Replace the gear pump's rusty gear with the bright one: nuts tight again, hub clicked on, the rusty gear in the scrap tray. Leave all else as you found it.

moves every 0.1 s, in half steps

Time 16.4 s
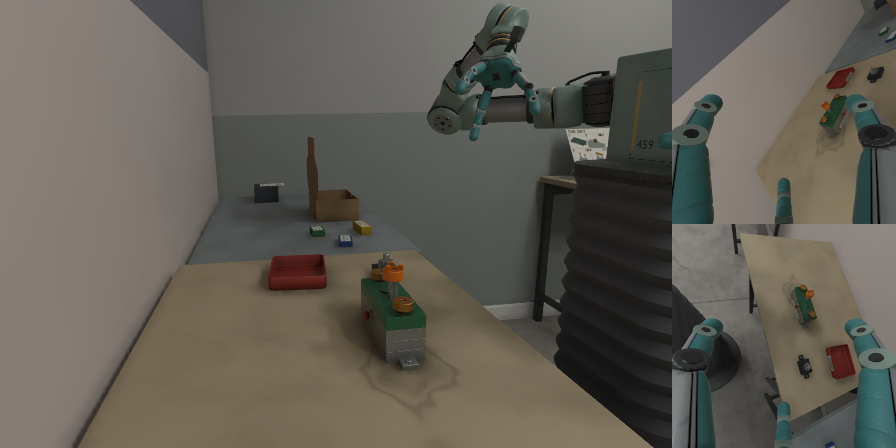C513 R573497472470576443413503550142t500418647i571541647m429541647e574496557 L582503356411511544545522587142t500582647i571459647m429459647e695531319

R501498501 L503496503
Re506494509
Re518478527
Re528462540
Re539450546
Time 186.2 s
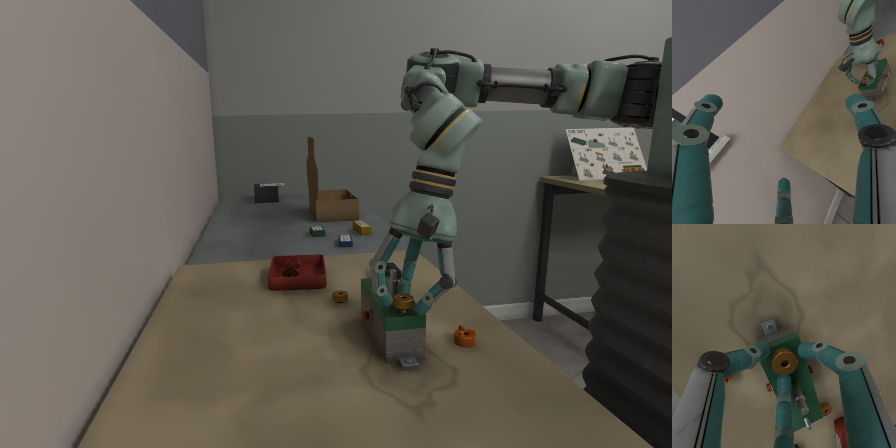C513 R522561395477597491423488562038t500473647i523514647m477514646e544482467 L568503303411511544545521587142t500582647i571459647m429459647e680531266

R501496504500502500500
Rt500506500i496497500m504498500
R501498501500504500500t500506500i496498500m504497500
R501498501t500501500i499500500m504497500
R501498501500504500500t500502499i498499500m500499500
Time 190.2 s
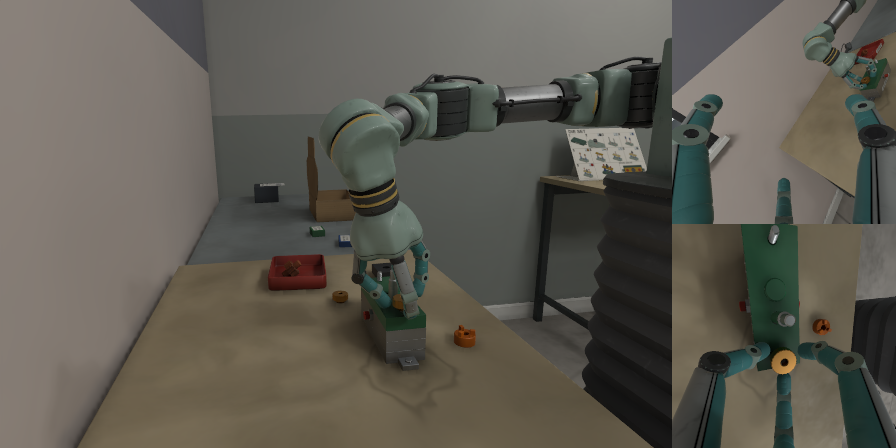C513 R521561395525593526594482471037t500473647i523514647m477513646e543496442 L568503303411511543545521587142t500582647i571459647m429459647e680531266

R506492497511344492500
R510494501507344496500
R510496504504344499500
R511498506501344499500
R511498506500344500500
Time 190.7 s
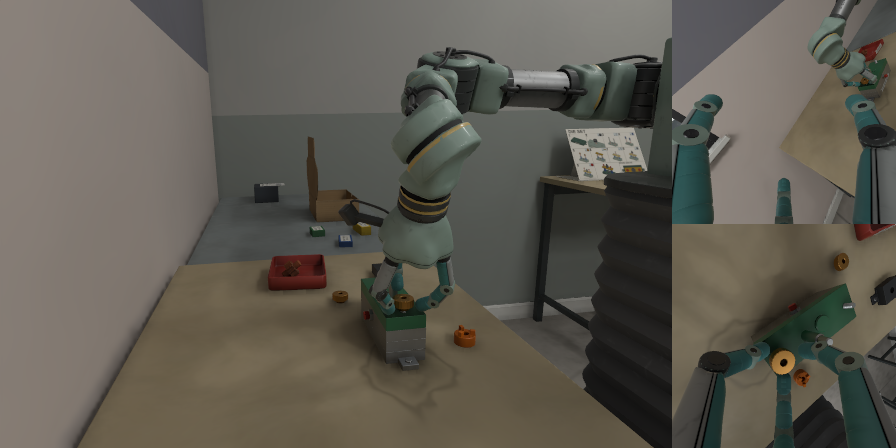C513 R521560395488591539570480569037t500473647i523514647m477513646e543486437 L568503303411511544545521587142t500582647i571459647m429459647e680531266

R511498506497346497500e495472569
R510498507494346494500
R506500509490346484500
R503500511490346476500
R500500511493348473500
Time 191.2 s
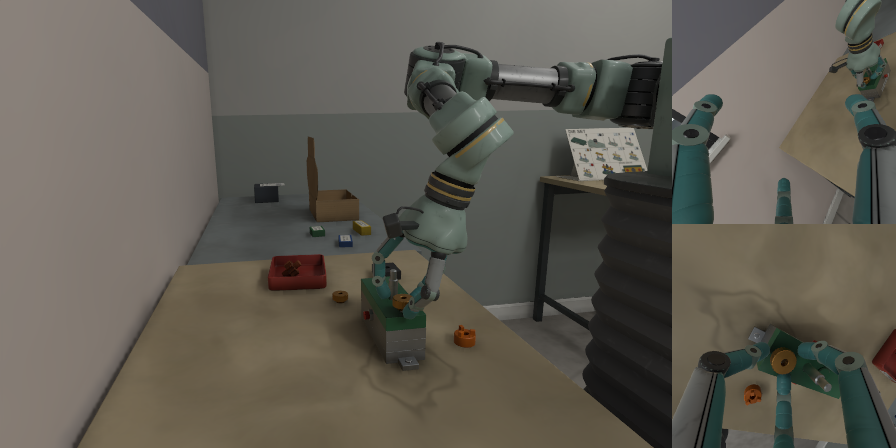C513 R522561396469595508471483594037t500473647i523514647m477513646e543482455 L568503303411511544545521587142t500582647i571459647m429459647e680531266

R500498508497354477500
R500498506497392486500
R501498501499436493500
R501498501
hold
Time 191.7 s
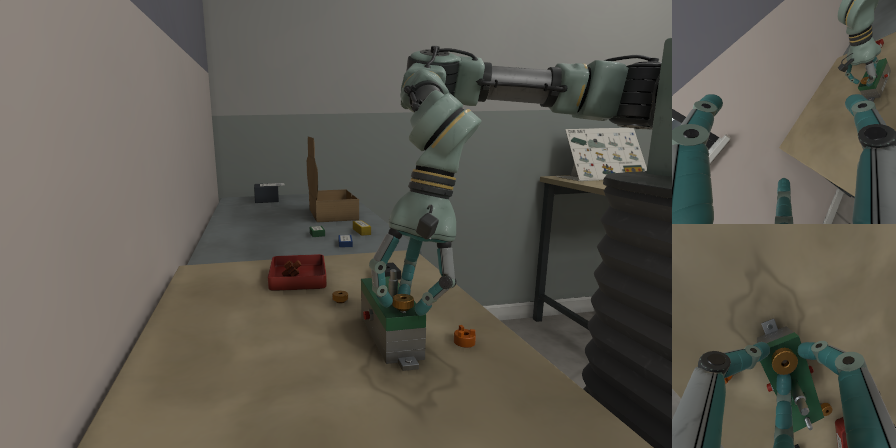C513 R522561395478597491423488562037t500473647i523514647m477513646e544481467 L568503303411511544545521587142t500582647i571459647m429459647e680531266

hold
hold
Rt500506499i495497499m504498500
R503498503500502500500
Rt500506500i495497500m504498500
R501498501500504500500t500505500i496497500m504498500
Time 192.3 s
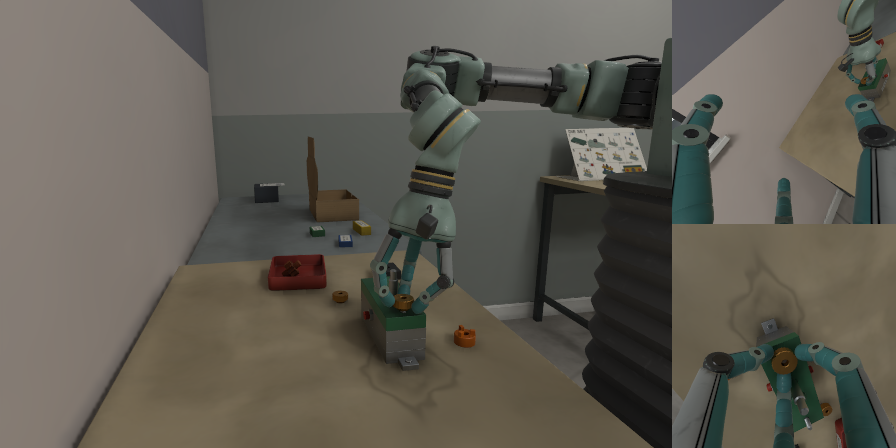C513 R522561396478597491423488562029t500478647i520512647m480511646e544481467 L568503303411511544545521587142t500582647i571459647m429459647e680531266

Rt500501500i500499500m500499500
R501498504500504500500t500506497i491495496m508495496
R501498504500506500500t500512494i483490491m516490491
R503498503500510500500t500515493i481489489m518489490
R501496501500522500500m517490491
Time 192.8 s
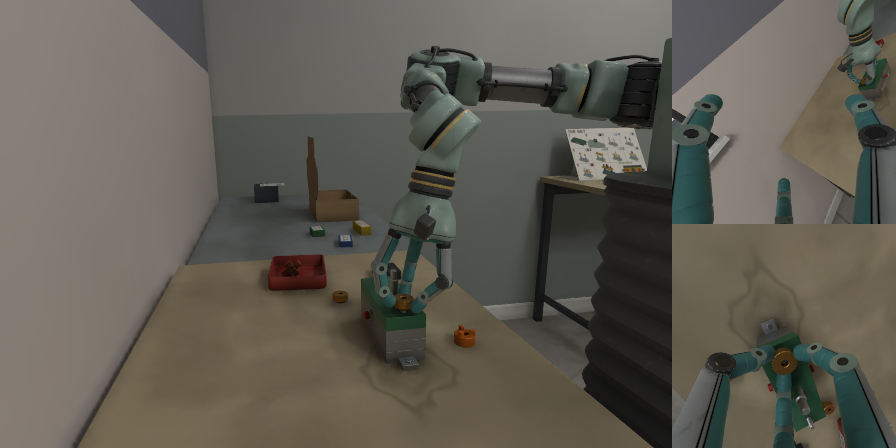C513 R522561396478597492425488565025t500480646i518510646m482510646e544481467 L568503303411511544545521587142t500582647i571459647m429459647e680531266

R503496500500540500500t500511495i485492492m513492493
R503496500501576501500
R501496499501612501500
R500496497501638501500
R500496497500650503500
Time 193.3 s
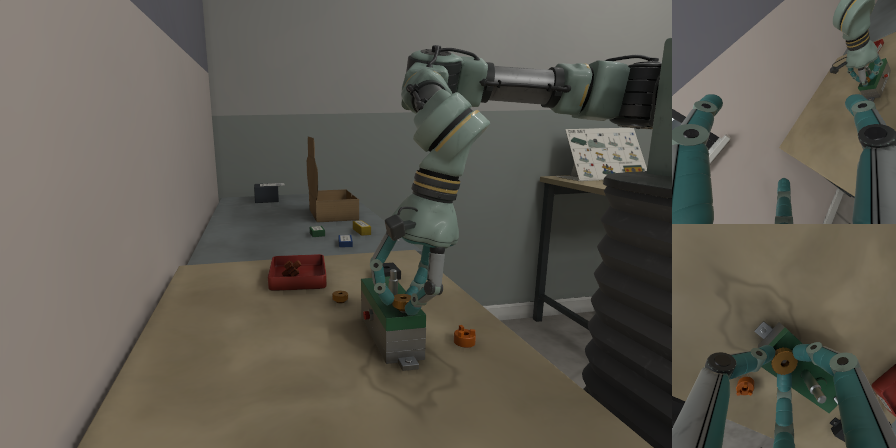C513 R522561395477597505469488594025t500480646i518510646m483510646e543482459 L568503303411511544545521587142t500582647i571459647m429459647e680531266

R500496497500654503500
R499496499500656503500
R497496500500656500500
R497496500500656500500
R497498503501656501500e499544470
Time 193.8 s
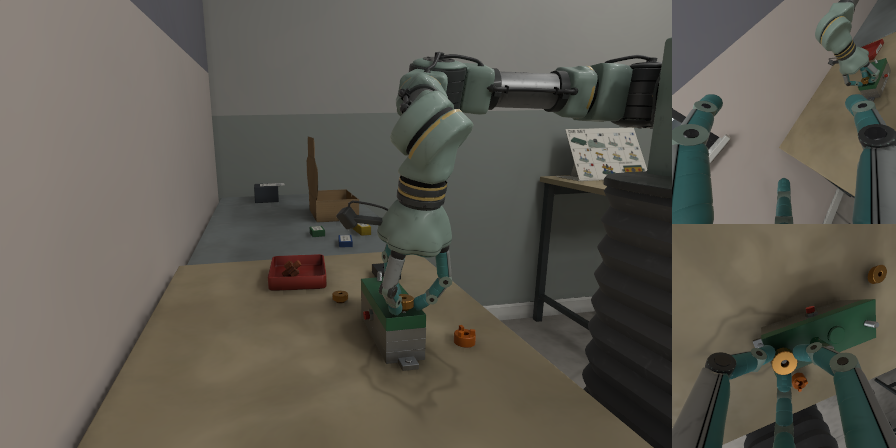C513 R521561395493597523568488572025t500480646i518510646m482511646e542487449 L568503303411511544545521587142t500582647i571459647m429459647e680531266

R497496503501656501500
R499498504501656501500
R499496504500656500500
R499496507500656500500i484493492
R499496507500654500500
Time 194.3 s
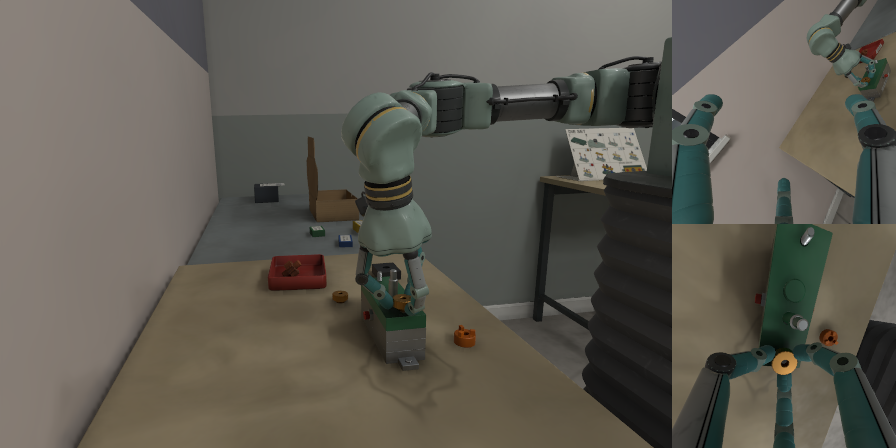C513 R521561395517597517596488474025t500480646i518510646m483511646e542496449 L568503303411511544545521587142t500582647i571459647m429459647e680531266

R501498507501648499500
R501496507501632499500
R503496506501594499500
hold
R503496503500520500500
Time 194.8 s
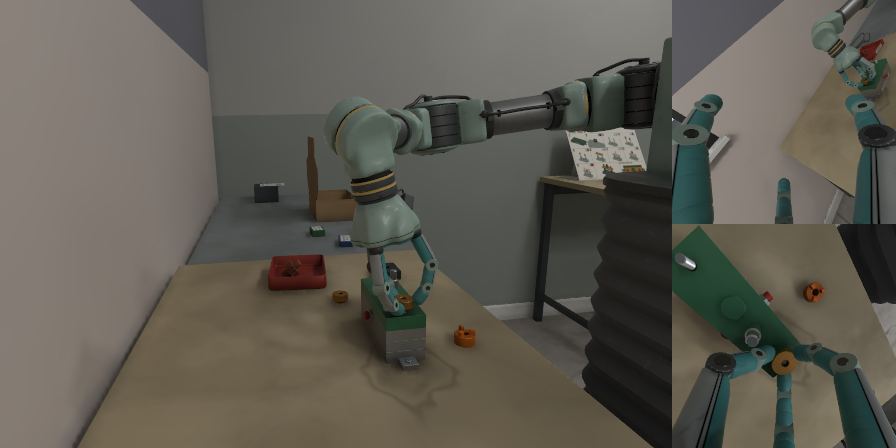C513 R521561396524597500547488413025t500480646i518510646m482511646e543504457 L568503303411511544545521587142t500582647i571459647m429459647e680531266

hold
hold
hold
R503496503500498500500t500506497i492497496m506495497
R503496503500496500500t500499500i499500500m501500500
R501496501500484500500t500498500i501501500m499501500
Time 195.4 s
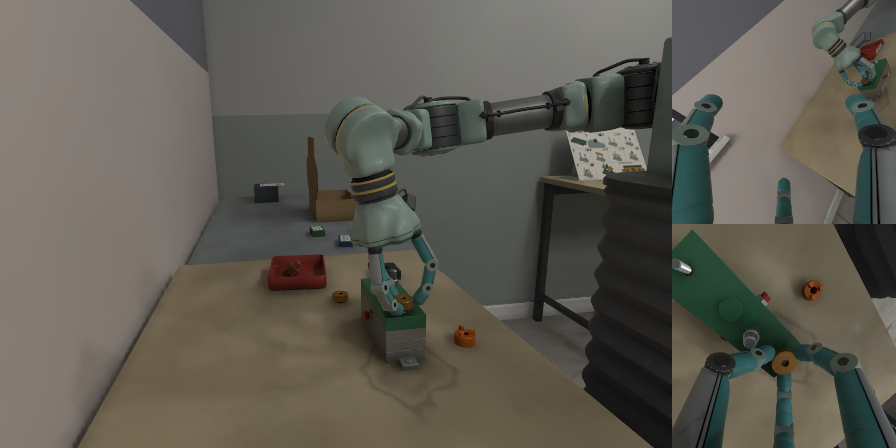C513 R521561396524597499546488412027t500479646i519511646m482511646e543504457 L568503303411511544545521587142t500582647i571459647m429459647e680531266

R501496501500466497500t500498500i502501500m498501500
R501496499503430492500t500497500i503502500m497502500
R501496496504394484500t500497500
R503496494510366479500i502501500
R503494494514354477500t500498500i502501500e508446383
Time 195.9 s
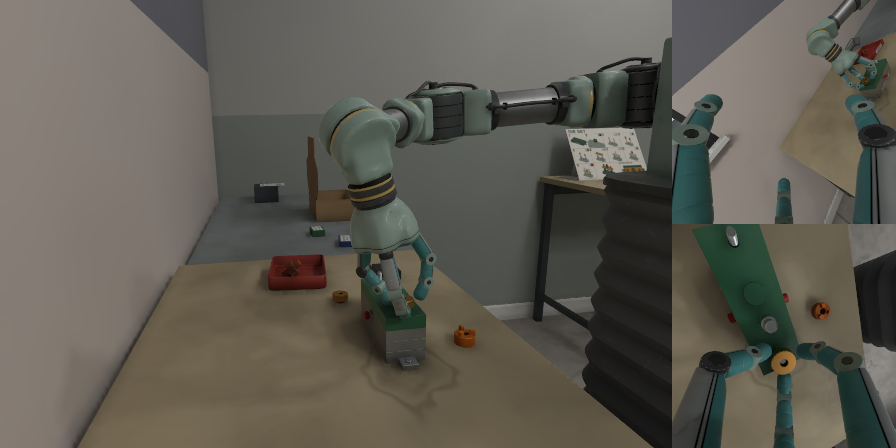C513 R521561395527595515582485444035t500475646i522513647m478513646e542497446 L568503303411511544545521587142t500582647i571459647m429459647e680531266

R504494496514348483500m499500500
R506494497511344492500
R510496501507344496500m499500500
R511496503504344499500
R511498506501344499500
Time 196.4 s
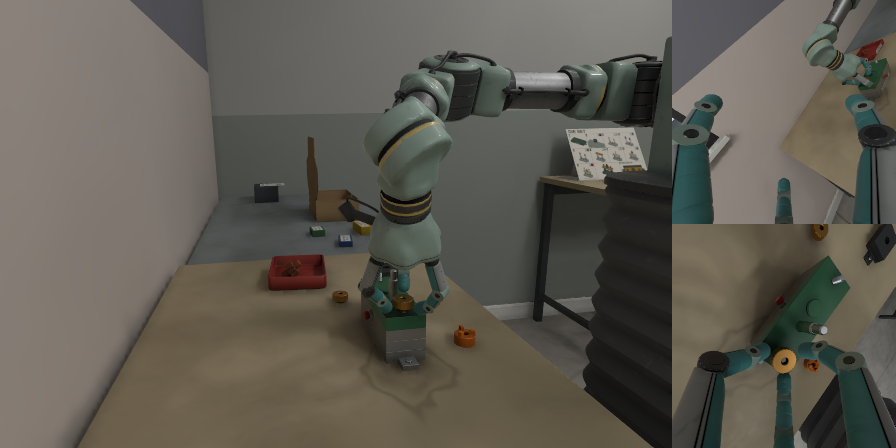C513 R521561395501591541588480543037t500474646i523514647m477513646e544487435 L568503303411511544545521587142t500582647i571459647m429459647e680531266

R511498506499344499500e497462551
R510498507497344497500e495472572
R508498509494346494500
R507498510492346486500
R504498510490346476500
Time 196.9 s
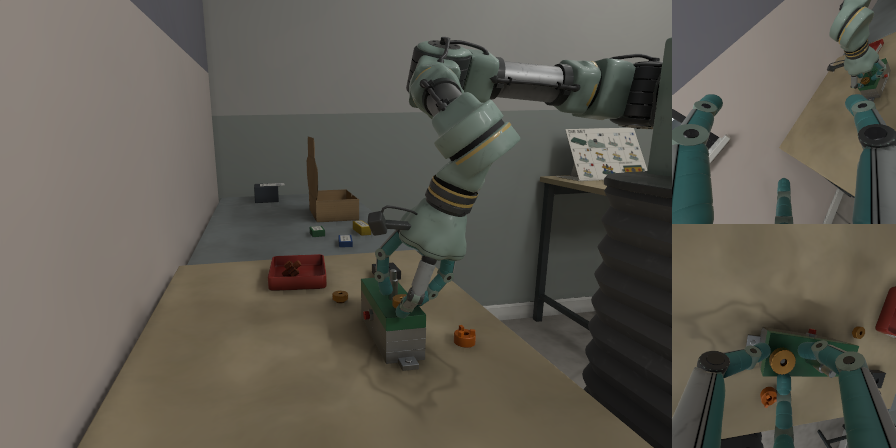C513 R522561395468593520503480598037t500474646i523514647m477513646e543480450 L568503303411511544545521587142t500582647i571459647m429459647e680531266

R501500510493348473500
R499498507497354477500
R499498504497392486500
R500498503499436493500
hold
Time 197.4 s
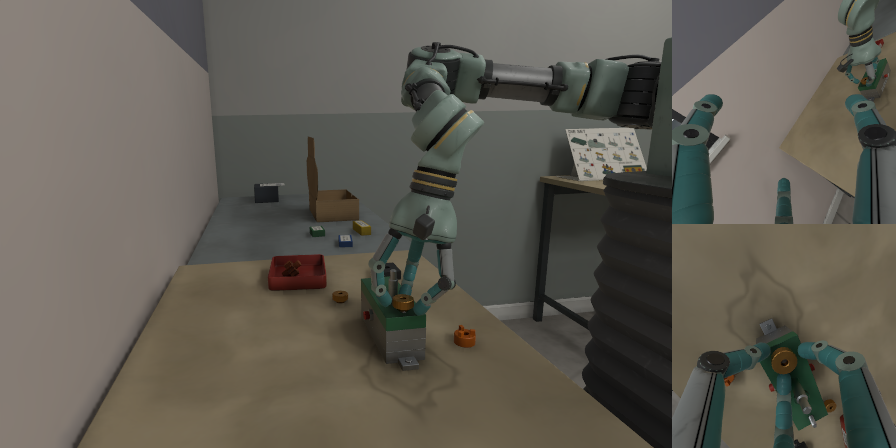C513 R522561396477597492425488565037t500474646i523514647m477513646e544480466 L568503303411511544545521587142t500582647i571459647m429459647e680531266

hold
hold
hold
Rt500504500i495497500m504498500
R503498503500502500500
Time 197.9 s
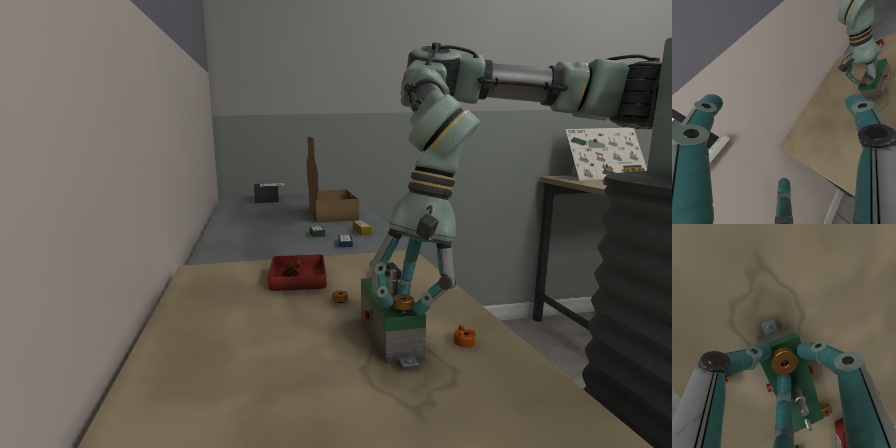C513 R522561396478597491423488562033t500476646i521512647m479512646e544480467 L568503303411511544545521587142t500582647i571459647m429459647e680531266

Rt500504500m504498500
R501496501500504500500t500504500i495497500m504498500
Rt500504500i499500499m504498500
R501496501500504500500t500499500i498499499m500499500
R503498503500506500500t500506498i491494496m508495496
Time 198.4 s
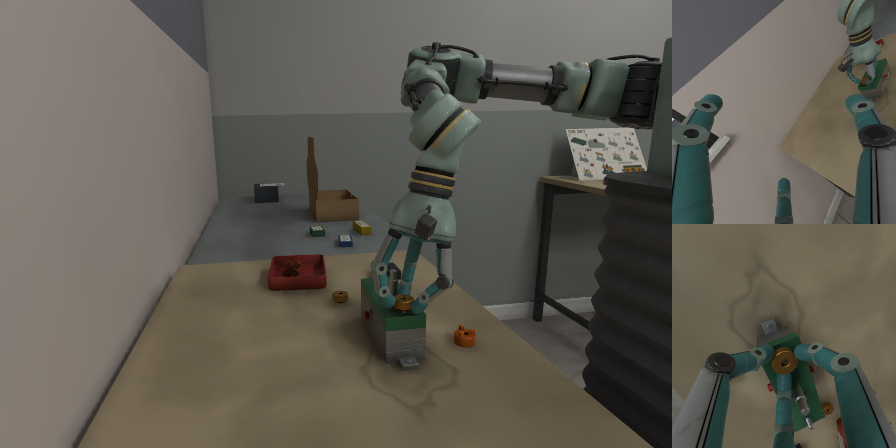C513 R522561396478597491424488564028t500478647i519511647m481511647e544480466 L568503303411511544545521587142t500582647i571459647m429459647e680531266

R501498501500510500500t500511495i484490492m515491492
R503498503500522500500t500512495i484491492m515491492
R503496500500538500500
R503496500500576500500
R503496497501612501500i484492492
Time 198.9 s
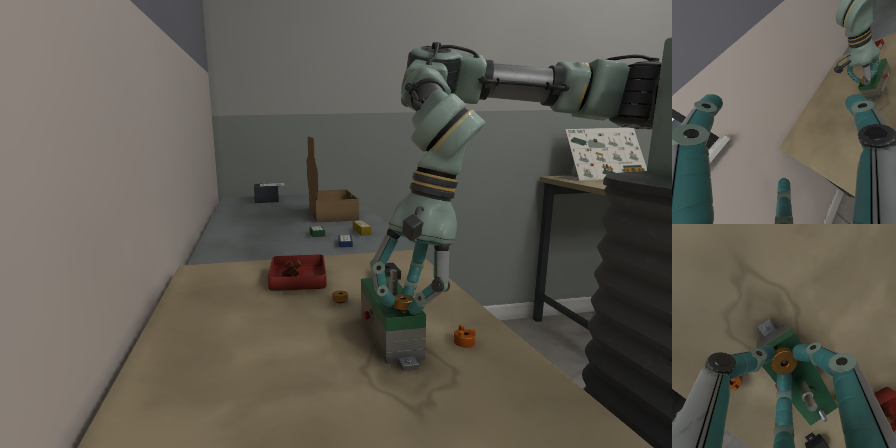C513 R522561396477597498444488582024t500480646i518510646m483510646e544480464 L568503303411511544545521587142t500582647i571459647m429459647e680531266

R501498496501640501500
R500498497501652501500
R500498497500654503500
R499496499500656503500
R497496500500656503500
